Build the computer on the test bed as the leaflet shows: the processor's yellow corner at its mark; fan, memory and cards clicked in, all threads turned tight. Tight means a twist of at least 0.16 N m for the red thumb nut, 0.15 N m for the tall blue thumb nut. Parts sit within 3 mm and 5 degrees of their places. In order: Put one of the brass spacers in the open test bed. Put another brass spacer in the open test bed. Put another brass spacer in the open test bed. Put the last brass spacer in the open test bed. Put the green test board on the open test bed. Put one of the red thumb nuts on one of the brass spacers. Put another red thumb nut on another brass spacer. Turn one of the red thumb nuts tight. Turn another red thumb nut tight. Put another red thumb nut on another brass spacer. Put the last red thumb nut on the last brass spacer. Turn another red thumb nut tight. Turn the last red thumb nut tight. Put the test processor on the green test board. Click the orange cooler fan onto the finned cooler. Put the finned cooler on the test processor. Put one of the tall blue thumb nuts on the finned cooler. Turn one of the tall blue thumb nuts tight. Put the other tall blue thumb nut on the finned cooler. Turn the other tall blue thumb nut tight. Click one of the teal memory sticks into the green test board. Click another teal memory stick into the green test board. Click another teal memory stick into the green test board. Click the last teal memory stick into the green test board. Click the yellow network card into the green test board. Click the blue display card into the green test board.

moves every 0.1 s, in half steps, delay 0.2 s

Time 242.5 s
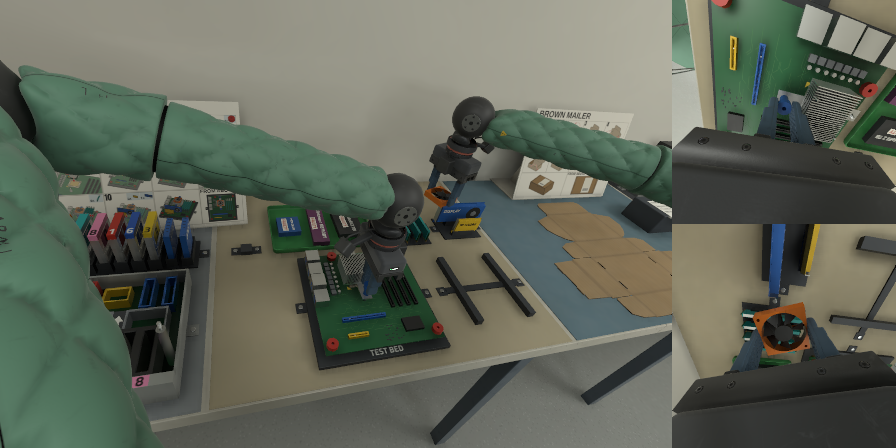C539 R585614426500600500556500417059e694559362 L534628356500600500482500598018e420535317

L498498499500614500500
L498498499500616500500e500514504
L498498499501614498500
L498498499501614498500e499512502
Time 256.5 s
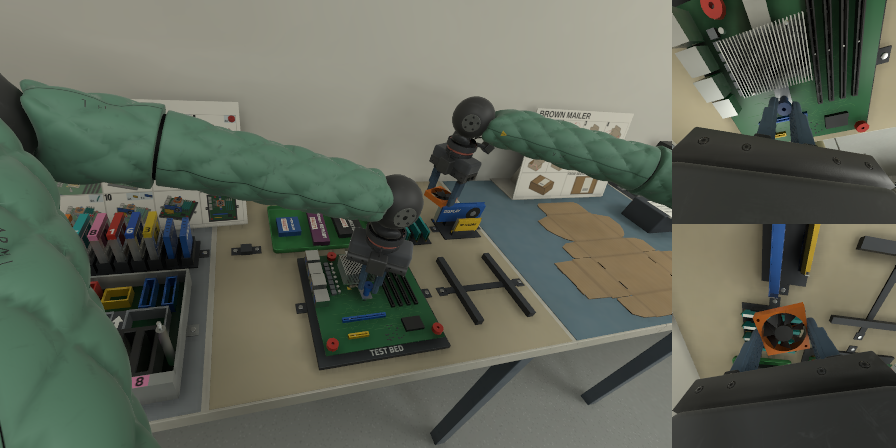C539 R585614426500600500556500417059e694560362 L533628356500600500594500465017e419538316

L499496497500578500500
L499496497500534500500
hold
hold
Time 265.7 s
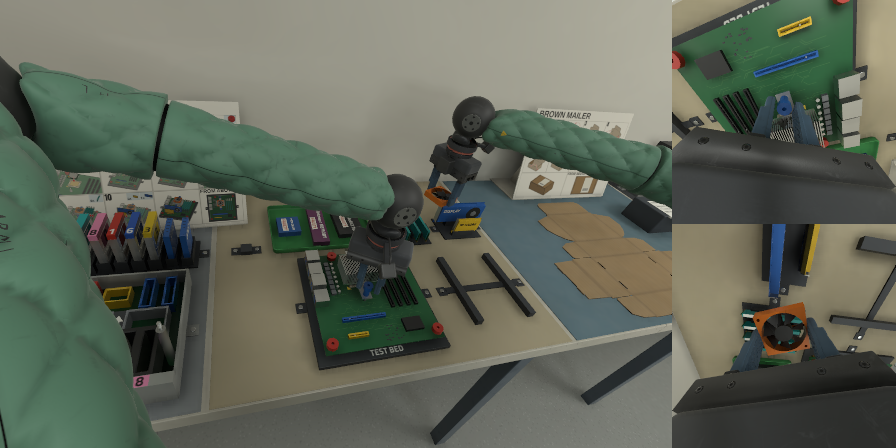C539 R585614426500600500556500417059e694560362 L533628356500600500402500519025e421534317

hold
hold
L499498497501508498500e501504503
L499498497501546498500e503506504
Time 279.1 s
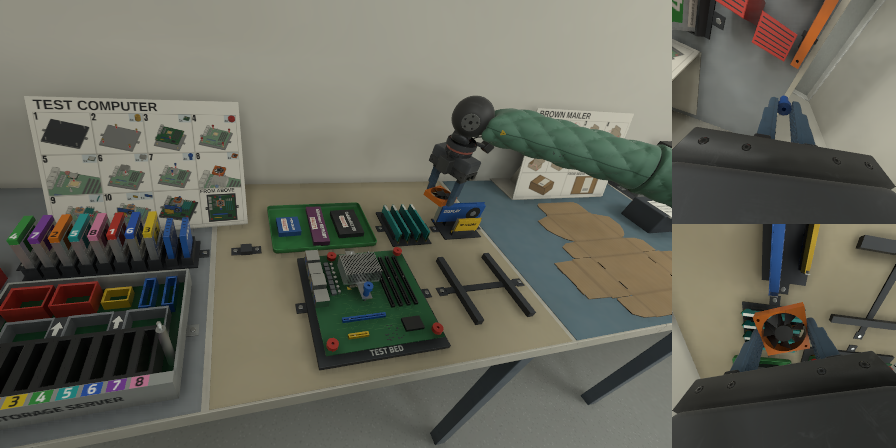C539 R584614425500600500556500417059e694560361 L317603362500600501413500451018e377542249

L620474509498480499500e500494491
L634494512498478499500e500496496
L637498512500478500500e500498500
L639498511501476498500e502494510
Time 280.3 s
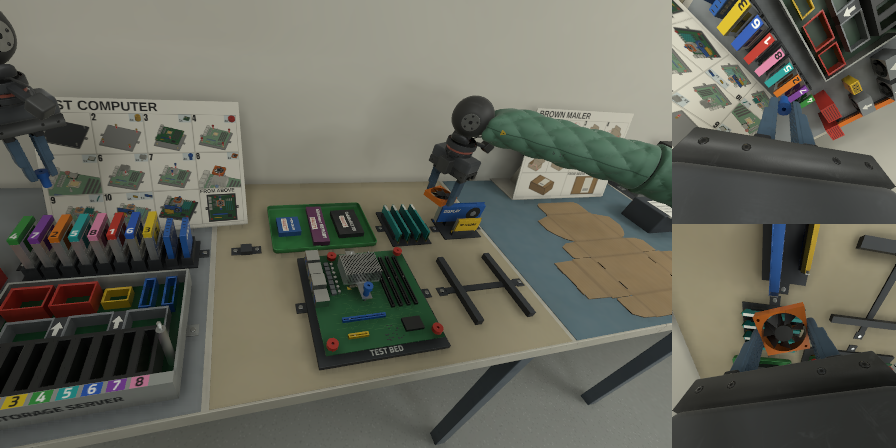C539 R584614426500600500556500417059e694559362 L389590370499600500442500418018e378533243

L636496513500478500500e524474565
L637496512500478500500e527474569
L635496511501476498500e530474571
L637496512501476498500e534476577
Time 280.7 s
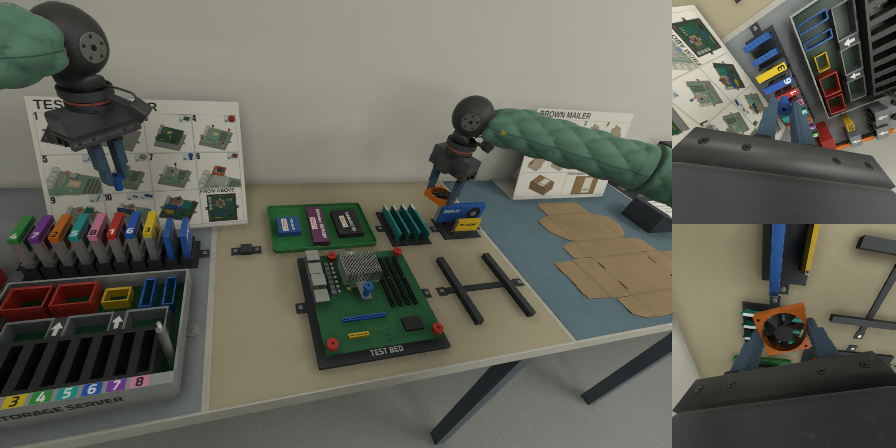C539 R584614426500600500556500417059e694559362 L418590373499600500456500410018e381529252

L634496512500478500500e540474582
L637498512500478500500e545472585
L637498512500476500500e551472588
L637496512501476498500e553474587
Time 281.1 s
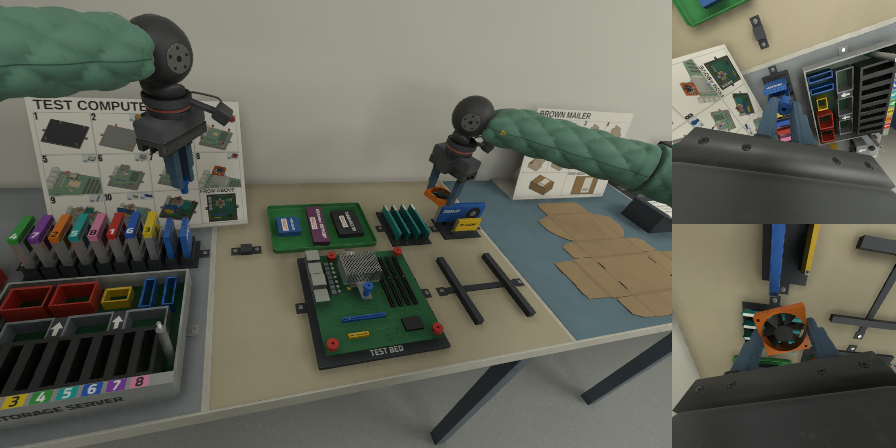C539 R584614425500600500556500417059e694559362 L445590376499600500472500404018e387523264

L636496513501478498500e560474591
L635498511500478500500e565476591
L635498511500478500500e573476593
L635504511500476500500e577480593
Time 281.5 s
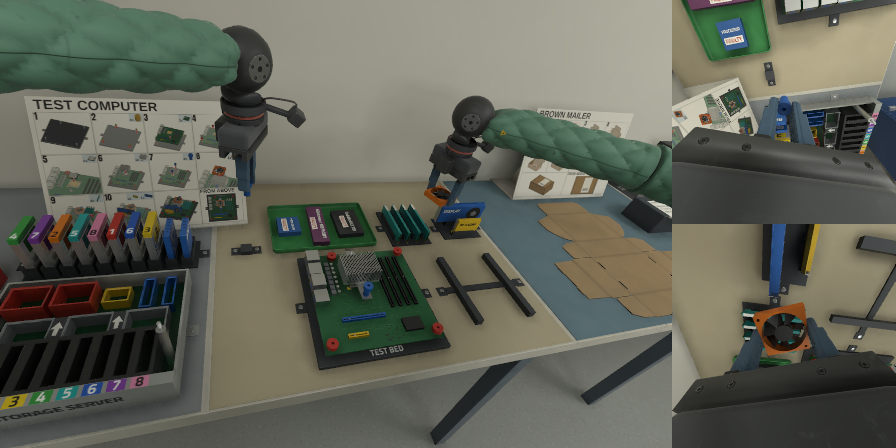C539 R585614426500600500556500417059e694559362 L473590380500600500488500401018e396516280

L630514510501476498500e578490591
L628530511501478498500e582500593
L619546511501480498500e582508589
L596560508501484498500e571520579
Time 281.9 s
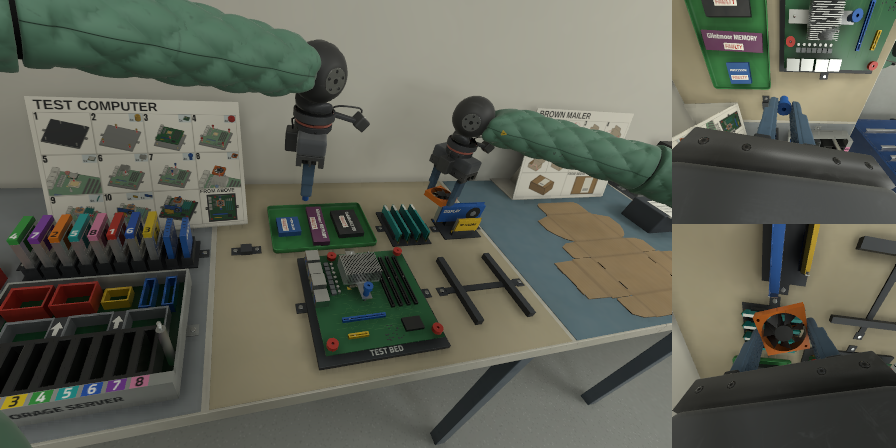C539 R585614426500600500556500417059e694559362 L501592383499600500505500400018e411510297

L571568504501488498500e556532566
L549576501501492498500e542540557
L534582500500494500500e535546550
L521578500502496501500e526548541
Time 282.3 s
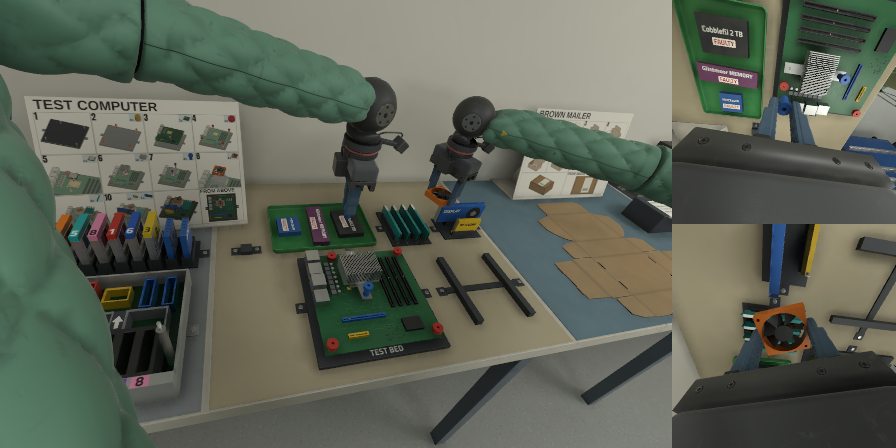C539 R585614426500600500556500417059e694559362 L522604385500600500517500401018e425512312

L512568499e519546533
L503548499e511536522
L499532497e509526516
L497512496
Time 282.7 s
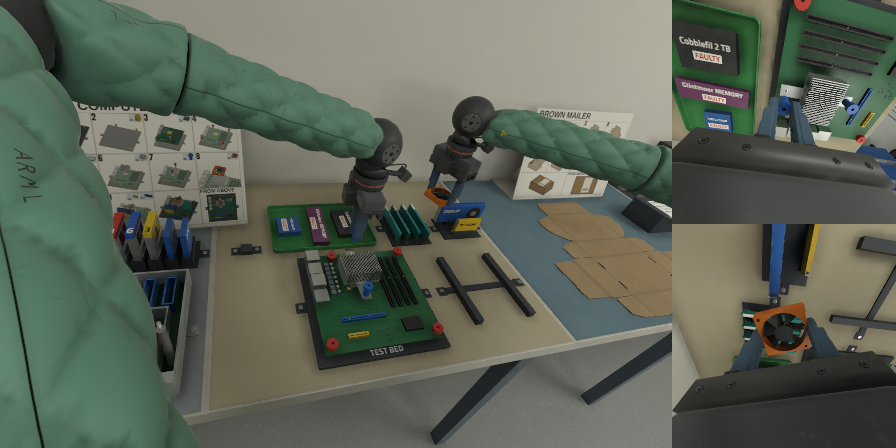C539 R585614426500600500556500417059e694559362 L527620386499600500520500402018e430519319

hold
hold
hold
hold
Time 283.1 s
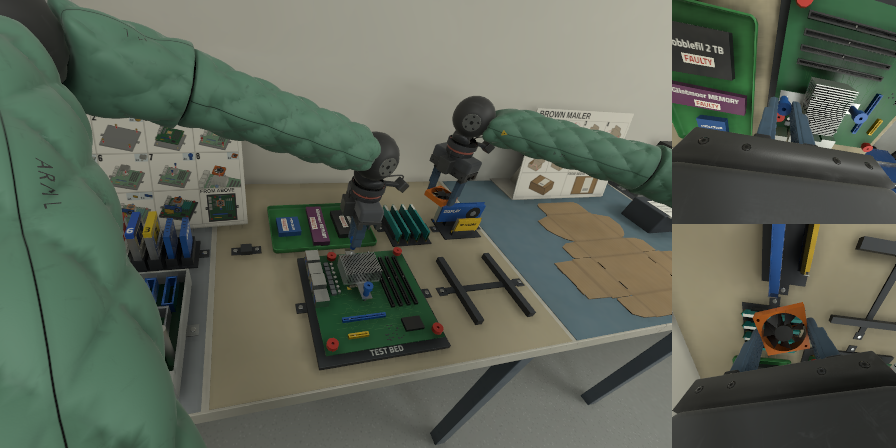C539 R585614426500600500556500417059e694559361 L527624386499600500520500402018e430520320

hold
L496498498
L495500497
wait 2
L498496499
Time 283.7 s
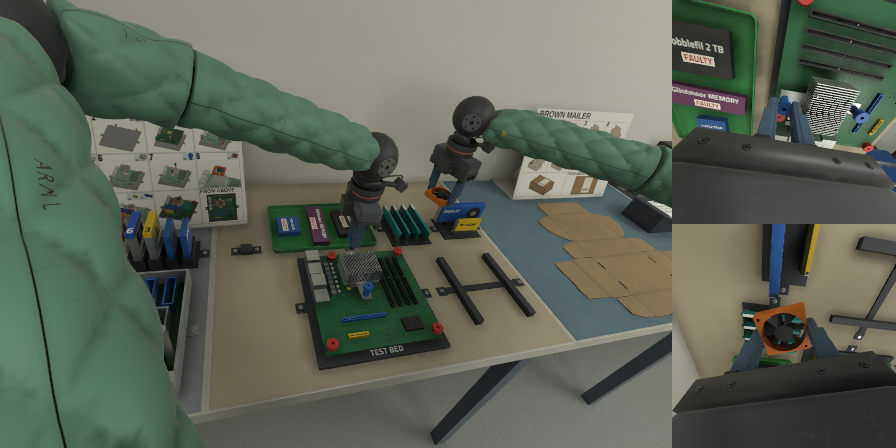C539 R585614426500600500556500417059e694559362 L527625386499600500520500402018e430521320

hold
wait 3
L500498491
L500500487
hold
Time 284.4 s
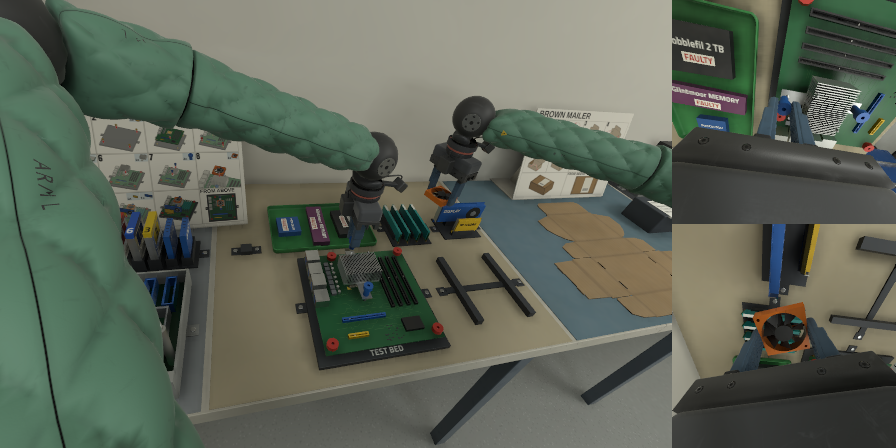C539 R585614426500600500556500417059e694559362 L526625386499600500520500402018e430521320

L498500495
L499502497498498499500
L499506497
L498506499
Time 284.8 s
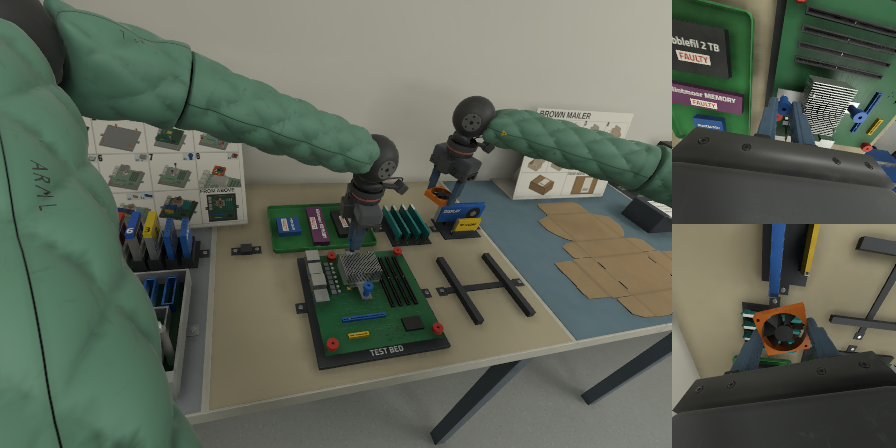C539 R585614426500600500556500417059e694559362 L527625384499600500520500402018e429521320

L499506497
L499504497
L499504497
hold
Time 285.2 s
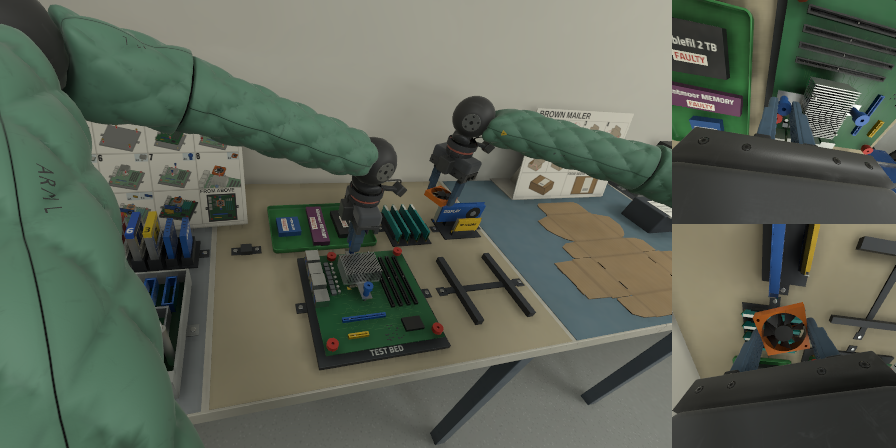C539 R585614426500600500556500417059e694559362 L527627384500600499521500402018e429522320

hold
L499500497501546498500e501518507
L499500497501590498500
L499500497501612498500e494536508
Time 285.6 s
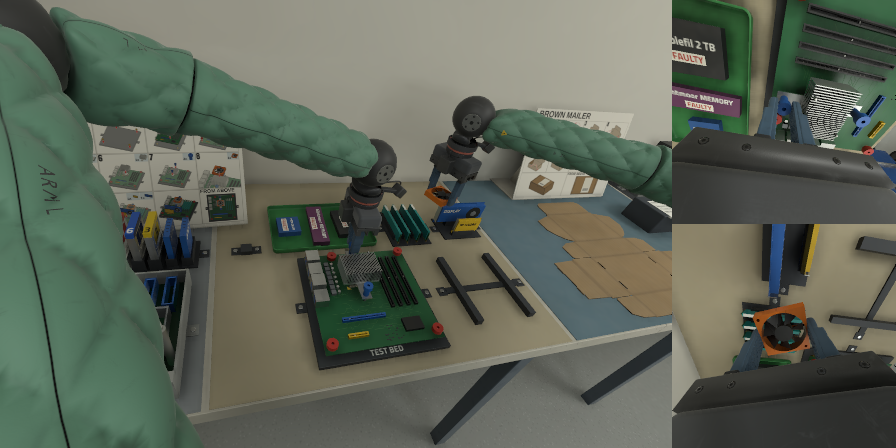C539 R585614426500600500556500417059e694559362 L527628384500600500519500402018e430522320

L499500497500612500500
L499500497500616500500e496532507
L499500497501614498500
L499500497501614498500e497526505
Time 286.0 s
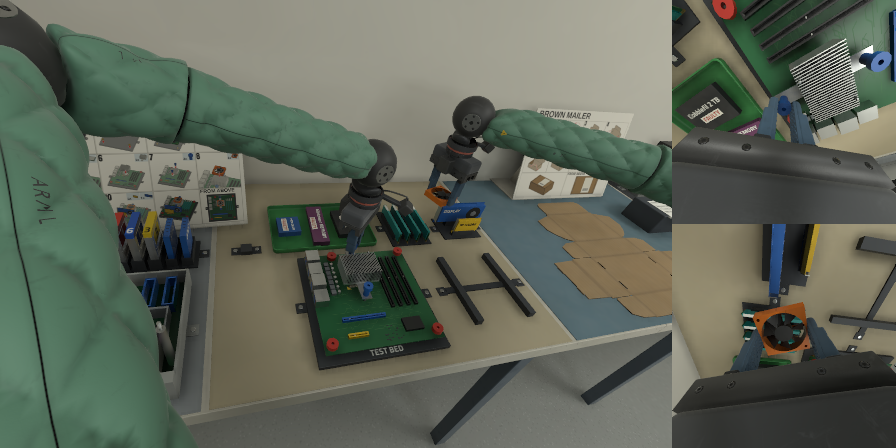C539 R585614426500600500556500417059e694559362 L527628384500600500444500417018e428526320

L499500497500614500500
L499500497500614500500e500530509
L498500499500614500500
L496500498500616500500e499526506
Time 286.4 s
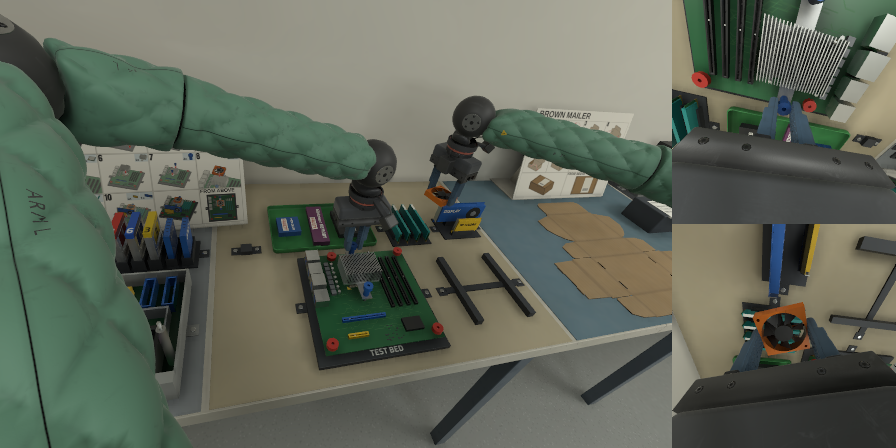C539 R585614426500600500556500417059e694559362 L527628384500600500401500483018e426530320

L496500498500612500500
L498500499500616500500e502526508
L498500499500614500500e502524508
L498500499500614500500
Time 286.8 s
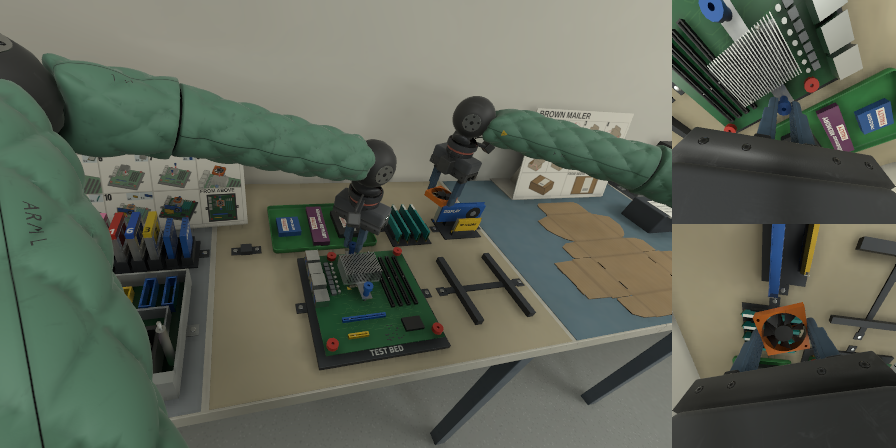C539 R585614426500600500556500417059e694559362 L527628384500600500420500560018e425534320

L498500499500614500500e500520504
L498500499500612500500
L498500499500616500500e502520505
L498500499500616500500
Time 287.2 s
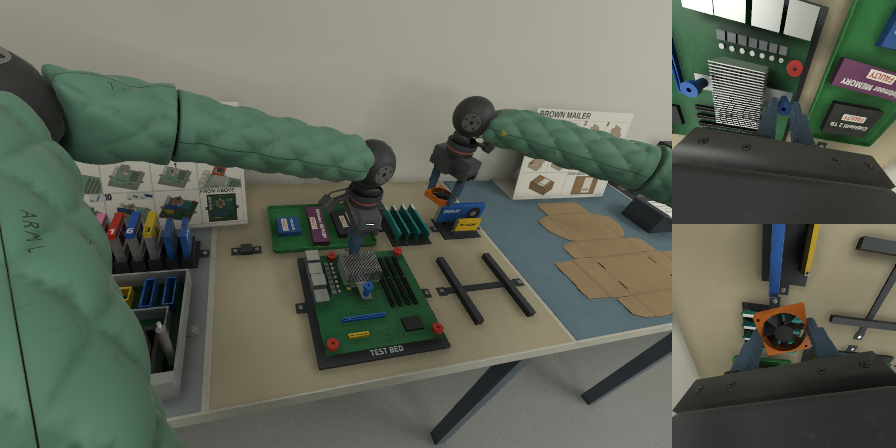C539 R585614426500600500556500417059e694559362 L527628384500600500488500599018e424536320

L498500499500614500500e502518505
L498500499500614500500
L498500499500612500500e502518505
L498500499501614498500
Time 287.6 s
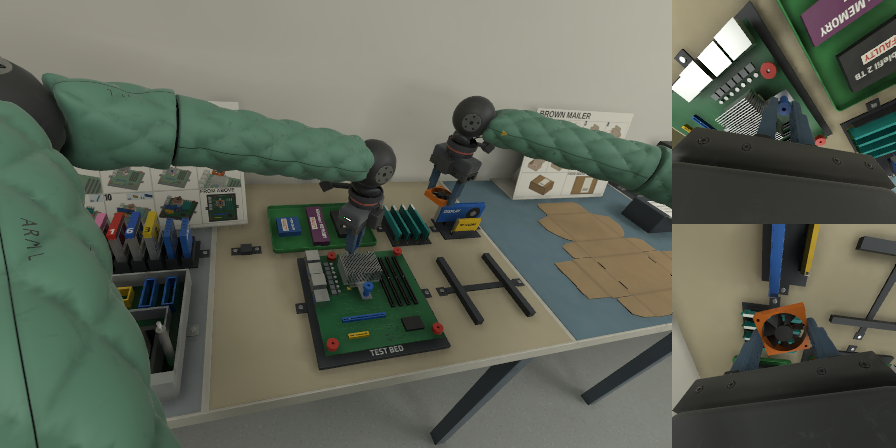C539 R585614426500600500556500417059e694560362 L527628384500600500564500577018e423539320

L498500499500616500500e502516505
L498500499500614500500
L498500499500614500500e502516505
L498500499501616498500
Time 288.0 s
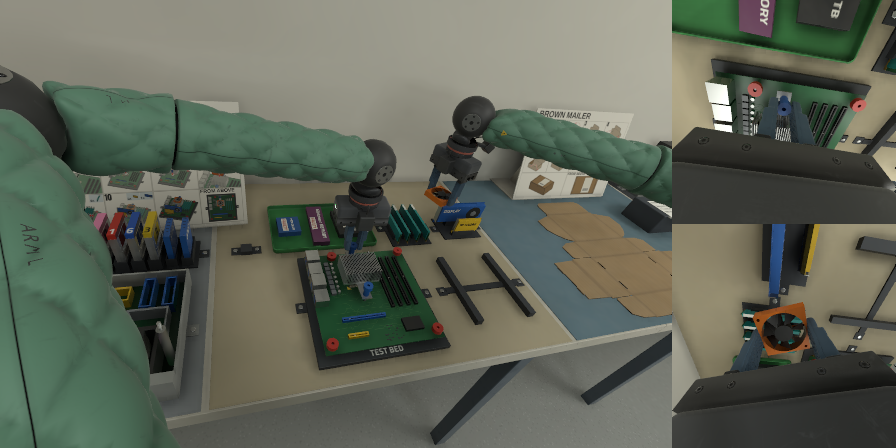C539 R585614426500600500556500417059e694560362 L527628384500600500600500507018e423541320

L498500499501616498500e505520507
L498500499500594500500
L498500499500550500500
hold
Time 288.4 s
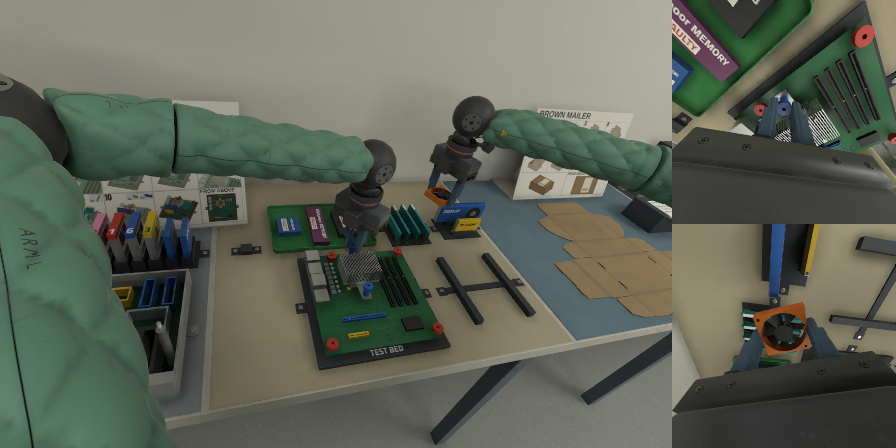C539 R585614426500600500556500417059e694559362 L527628384500600500574500433018e422543320

hold
L499498497
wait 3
L499496497
hold
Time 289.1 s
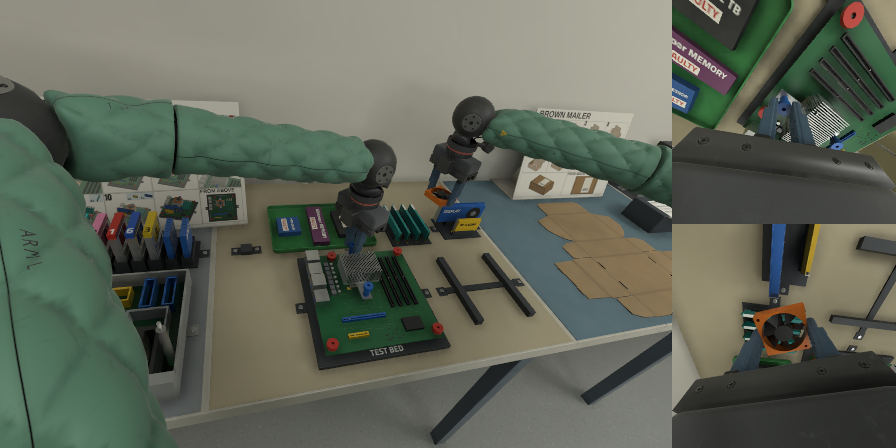C539 R585614426500600500556500417059e694559362 L527628384500600500565500424018e422543320

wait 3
L499498497500456500510
L499500497500410500508e504504505
L498500499500386500500
L498498499502388501500e508500506
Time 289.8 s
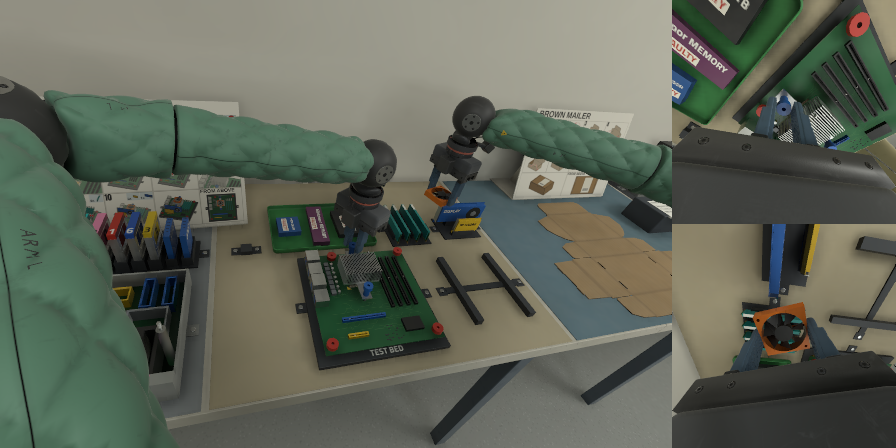C539 R585614426500600500556500417059e694559361 L527628384500600500579500439028e422543320

L499498497500386500500
L499498497500386500500e508500506
L497498496500386500500
L499498497502384501500e510498507
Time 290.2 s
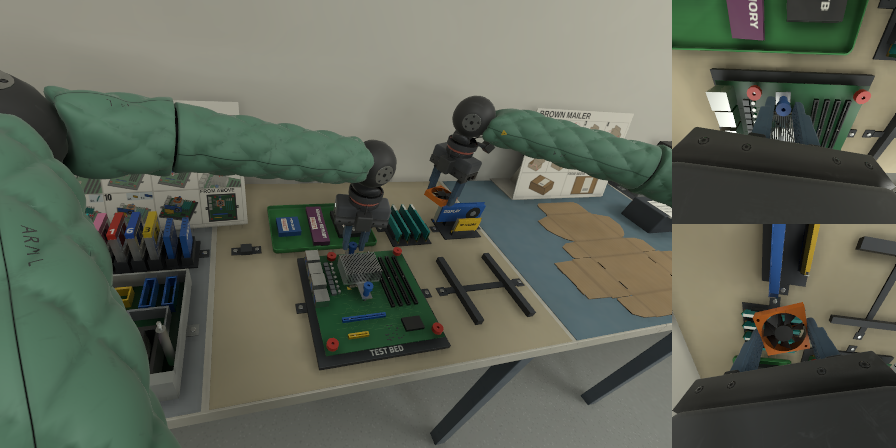C539 R585614426500600500556500417059e694559361 L527628384500600500599500514026e422542320

L499496497500386500500e511498508
L499496497500384500500
L497498496500388500500e510502507
L499498497500386500500
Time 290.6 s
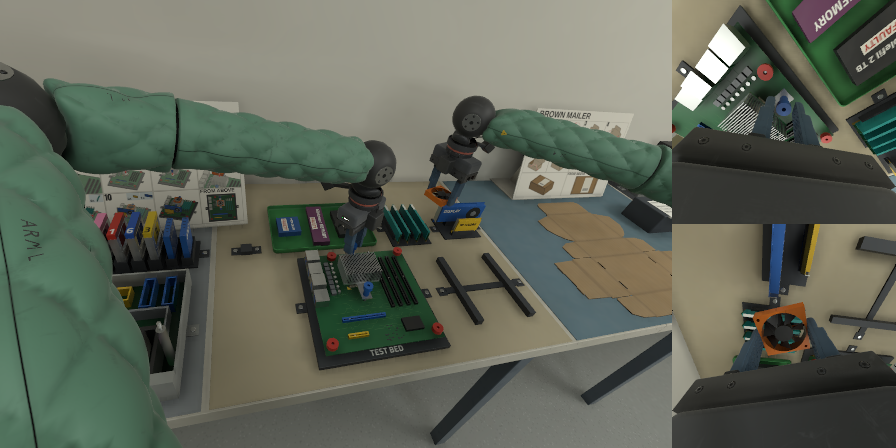C539 R585614426500600500556500417059e694559361 L527628384500600500557500582026e423540320

L498496499500384500500e511498508
L499498497500386500500
L499498497500386500500e513496509
L499498497500386500500
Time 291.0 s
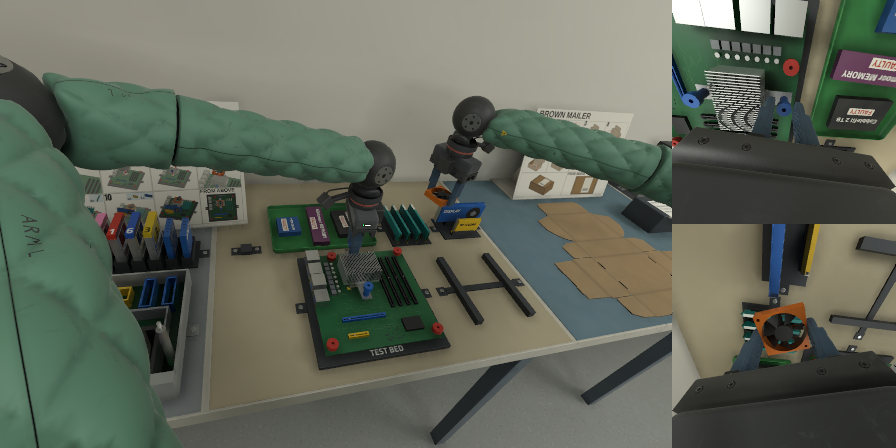C539 R585614426500600500556500417059e694559361 L527628384500600500480500598026e423538320

L498496499500388500500e511492506
L499498497500386500500
L499496497500388500500e513498509
L499496497500386500500
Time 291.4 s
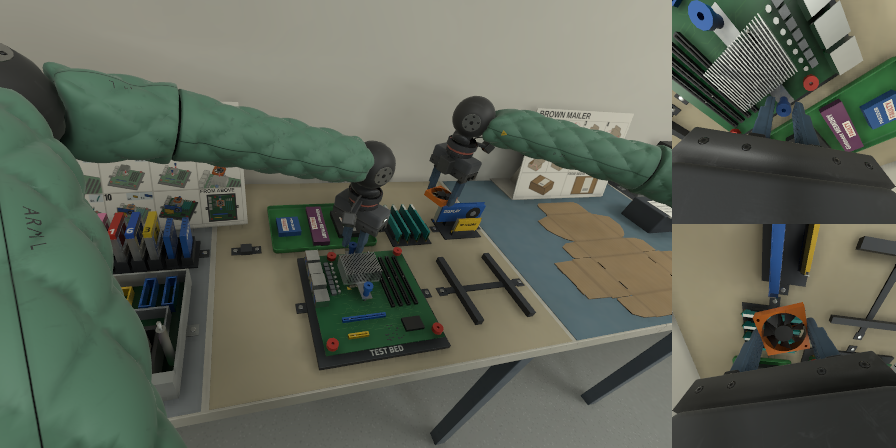C539 R585614426500600500556500417059e694559361 L527629384500600500415500552026e424536320

L499496497500386500500e511494508
L497498496500386500500
L498496499500386500500e512492507
L499498497500384500500
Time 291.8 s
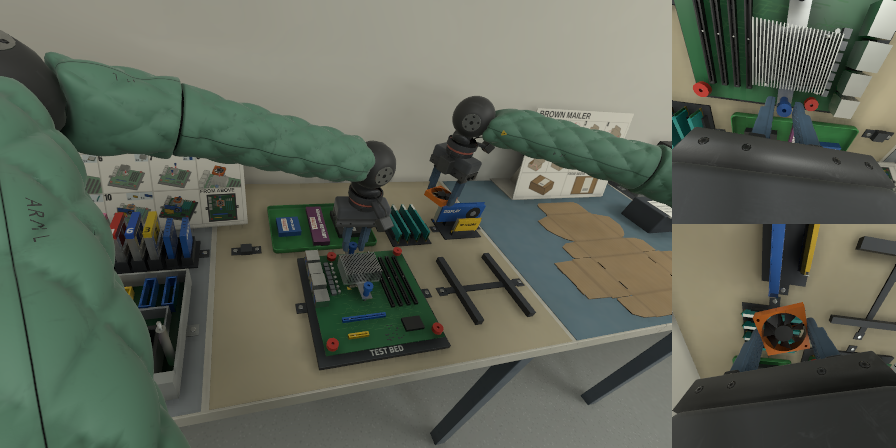C539 R585614426500600500556500417059e694559361 L527628384500600500403500475026e425533320

L499498497500386500500e514490508
L499496497500386500500
L498496499502384501500
L499498497500388500500e514490508
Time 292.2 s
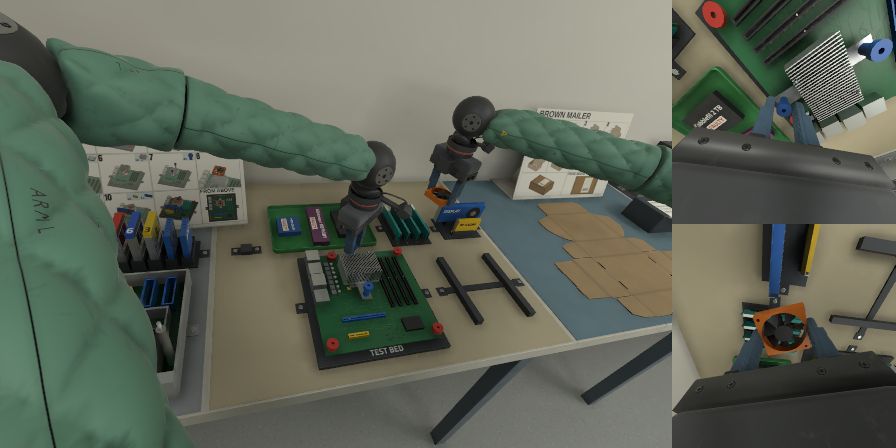C539 R585614426500600500556500417059e694559361 L527629384500600500453500412026e426530320

L499498497500406500489
L499496497500448500500
hold
hold
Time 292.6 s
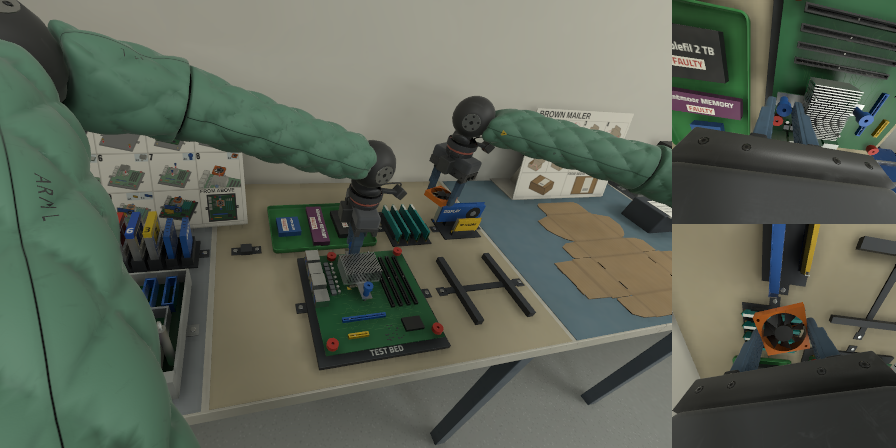C539 R585614426500600500556500417059e694559362 L527628384500600500522500402019e428525320

L497498496500520500500
L497498496500562500494
L499498497500598500500e498528508
L499498497500614500500
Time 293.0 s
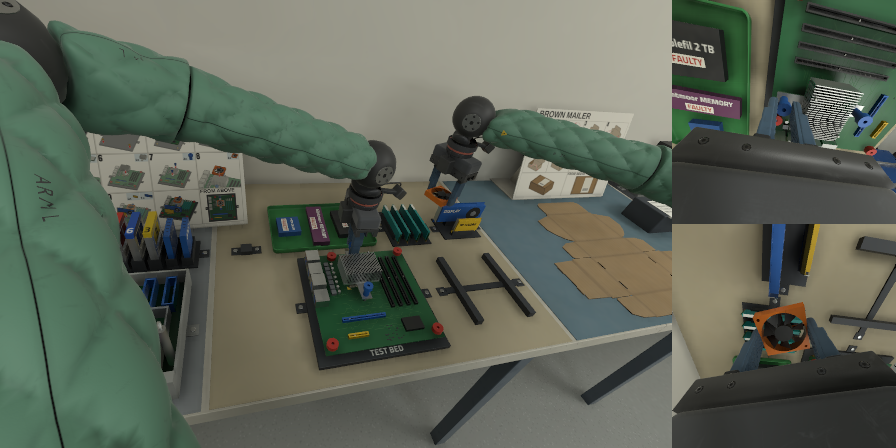C539 R585614426500600500556500417059e694559362 L527628384500600500514500401018e428525320

L499498497500614500500e498530508
L499498497500616500500e499526506
L499498497500616500500
L499498497500616500500e499526506
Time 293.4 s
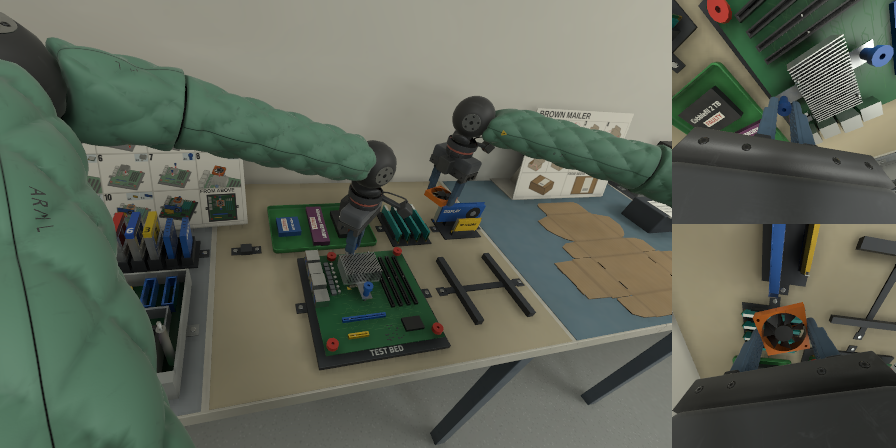C539 R585614426500600500556500417059e694559362 L527628384500600500439500421017e426529320

L499498497498614499500
L499498497498616499500e499524506
L499498497500614500500
L499498497501612498500e502520505
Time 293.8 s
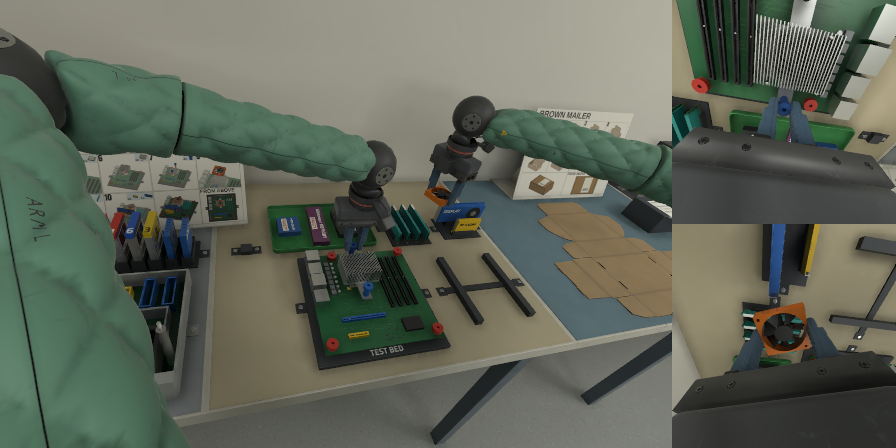C539 R585614426500600500556500417059e694559362 L527628384500600500400500491017e425533320

L499498497501616498500
L499498497500614500500
L499498497500612500500e502524508
L499498497500614500500
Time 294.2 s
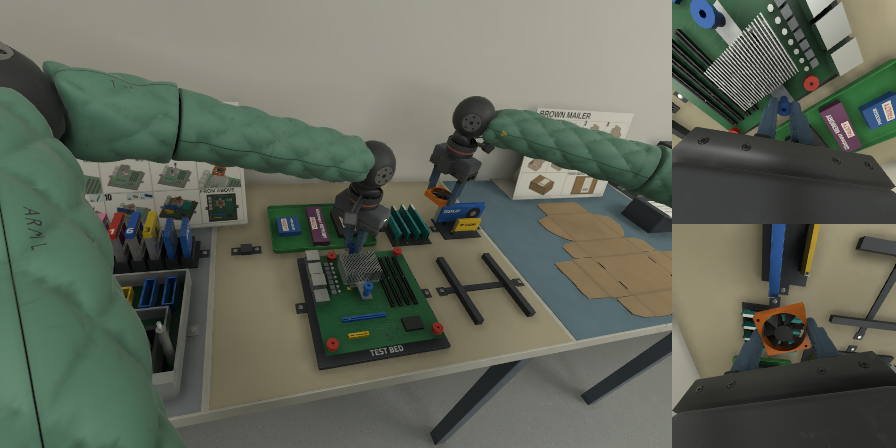C539 R585614426500600500556500417059e694559361 L527628384500600500425500566017e424535320

L499498497500614500500e502516505
L499498497500614500500
L499498497500614500500e503518506
L499498497500616500500
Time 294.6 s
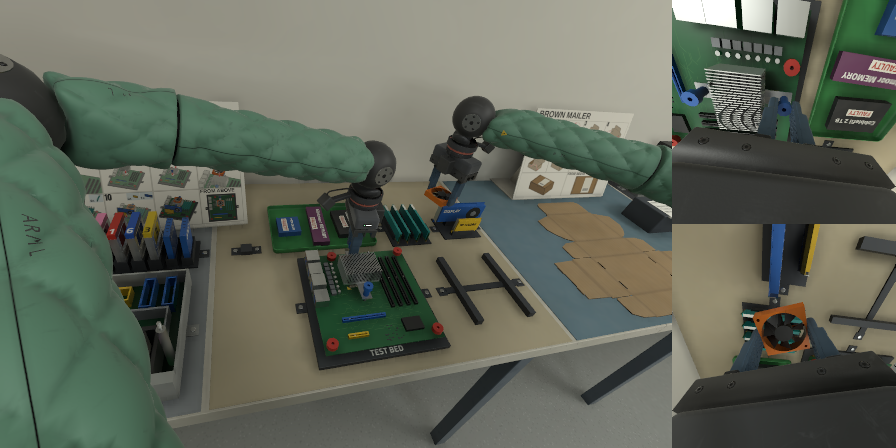C539 R585614426500600500556500417059e694559361 L527628384500600500497500600017e423538320

L499498497500614500500e503518506
L499498497500612500500
L499498497500616500500e505518507
L499498497500612500500
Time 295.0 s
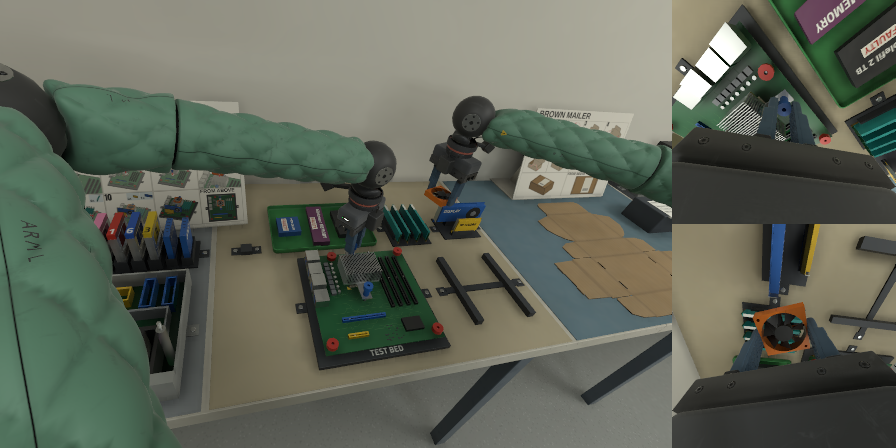C539 R585614426500600500556500417059e694559362 L527628384500600500571500570017e423540320

L499498497498612499500e505518507
L499496497498614499500
L499496497500616500500e503512504
L499496497501614498500
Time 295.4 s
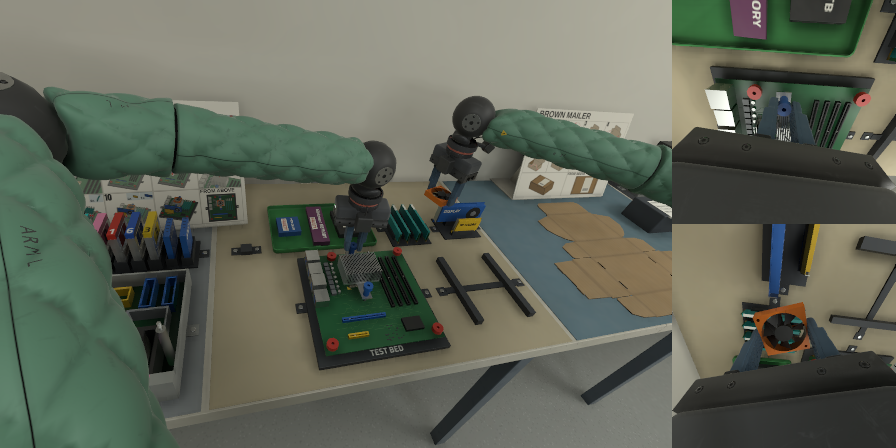C539 R585614426500600500556500417059e694559361 L527629384500600500600500497017e422542320

L499496497501612498500e503512504
L499496497500578500500
L499496497500534500500
hold
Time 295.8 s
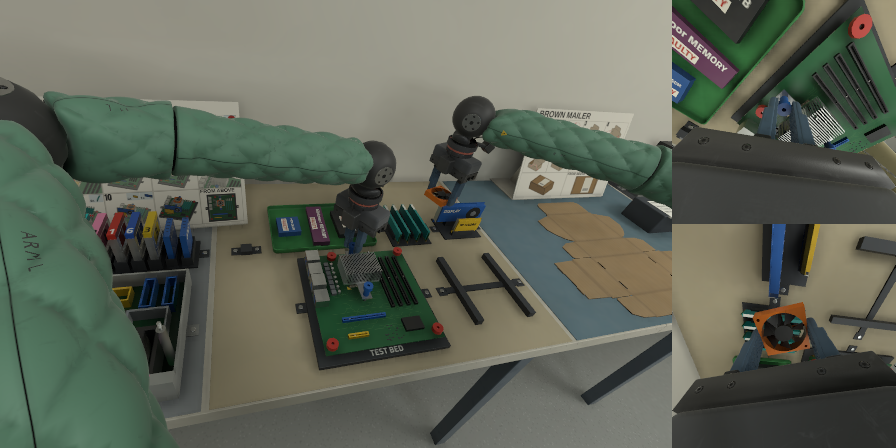C539 R585614426500600500556500417059e694560361 L527629384500600500568500427017e422544320

hold
L499496497500454500510
L499496497500408500509e504504505
L499496497500388500500
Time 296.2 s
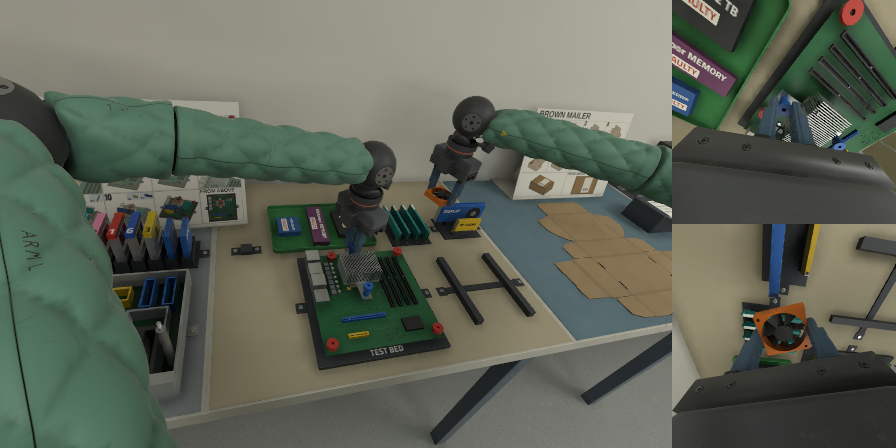C539 R585614426500600500556500417059e694559361 L527629384500600500565500424017e422544320

L499496497500384500500e506498506
L499498497500386500500
L498498499500386500500e506498506
L498500499500386500500
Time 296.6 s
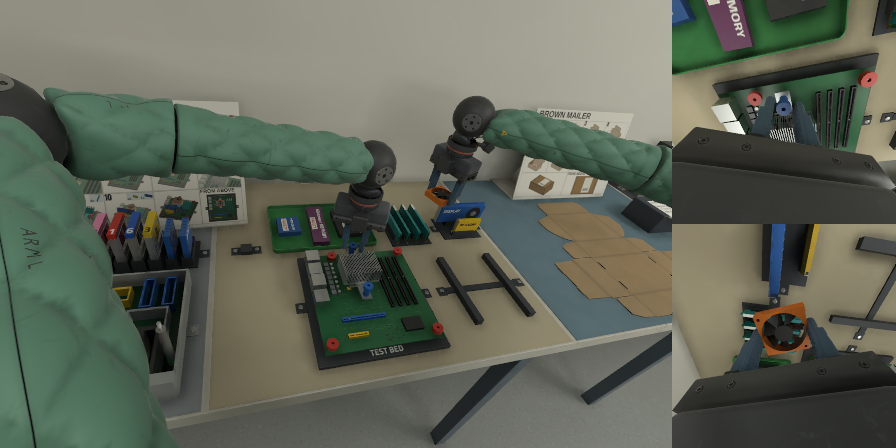C539 R585614426500600500556500417059e694559361 L527628384500600500600500492026e422543320

L498496499500386500500e508500506
L499496497500384500500
L499496497502386501500e510498507
L499498497500388500500
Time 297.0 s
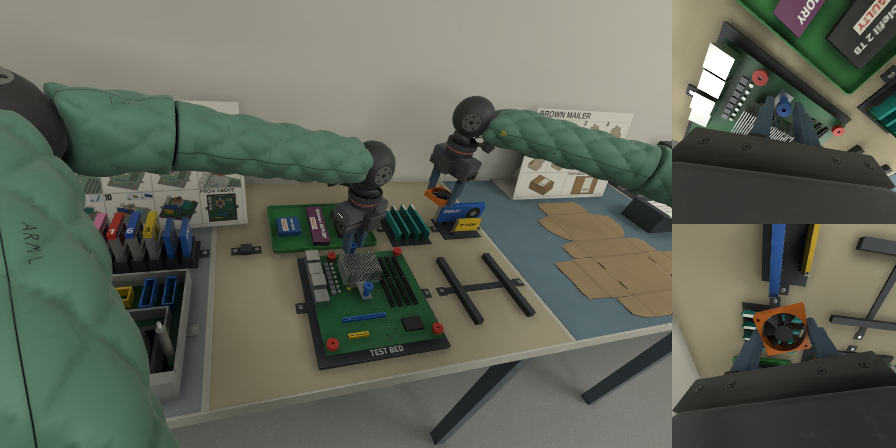C539 R585614426500600500556500417059e694559361 L527628384500600500573500568026e422541320

L499496497500388500500e511498508
L497498496500386500500
L499496497500386500500e513496509
L499498497500386500500
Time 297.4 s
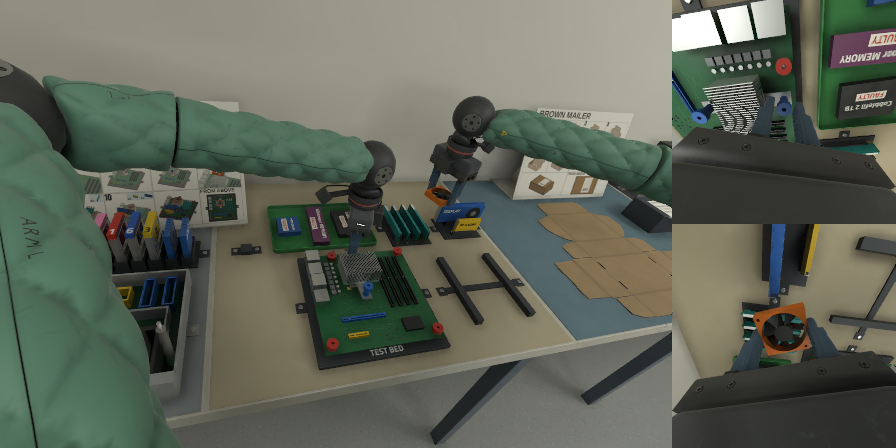C539 R585614426500600500556500417059e694559361 L527628384500600500502500600026e423539320

L499496497500384500500e513496509
L499498497500386500500
L498496499500384500500e511492506
L499498497500388500500
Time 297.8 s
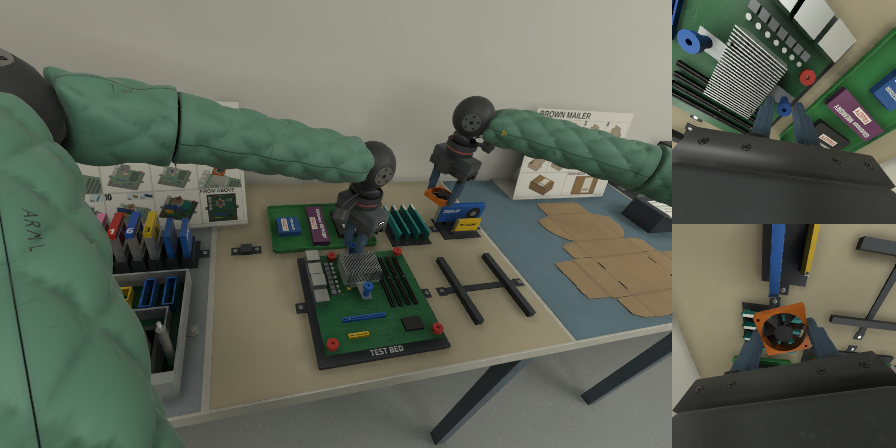C539 R585614426500600500556500417059e694559361 L527628384500600500428500569026e424537320

L499496497500388500500e511492506
L499496497500384500500
L498496499500386500500e510496507
L499498497500384500500
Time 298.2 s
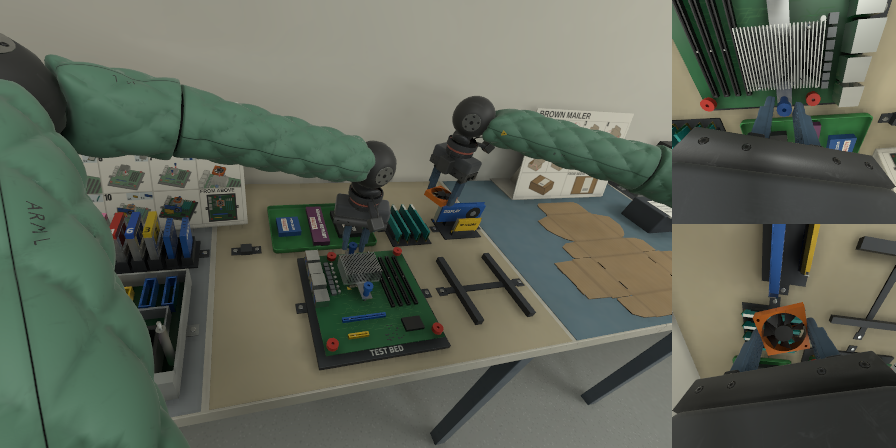C539 R585614426500600500556500417059e694559361 L527628384500600500400500496026e425534320

L499498497500388500500e510496507
L497498496500386500500
L499496497500386500500e512490507
L499496497502388501500
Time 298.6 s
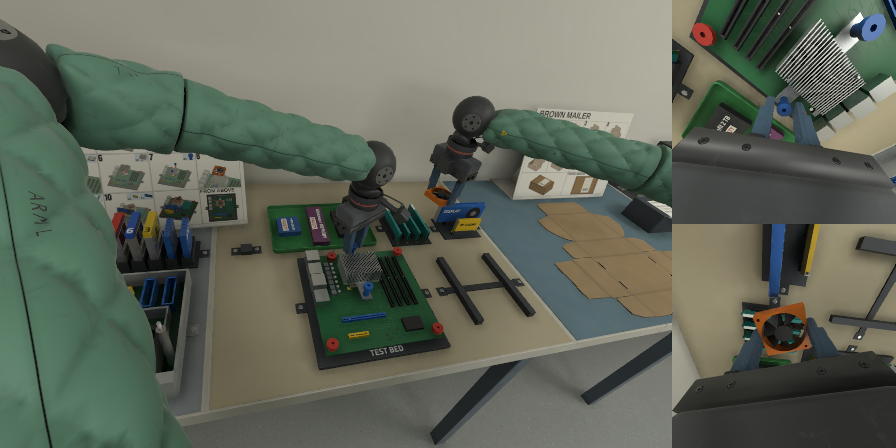C539 R585614426500600500556500417059e694559362 L527629384500600500435500424026e426531320

L499496497502386501500e514490508
L499498497500404500488
L498498499501448498500
hold
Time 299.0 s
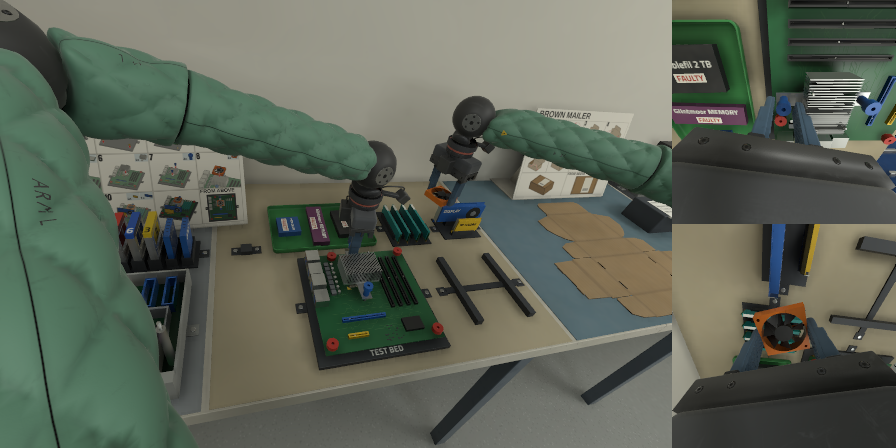C539 R585614426500600500556500417059e694559361 L527629384500600500510500400026e427527320

L499498497500500500500
L499498497500522500500e509508509
L499498497500564500495
L499498497500600500500e499524506
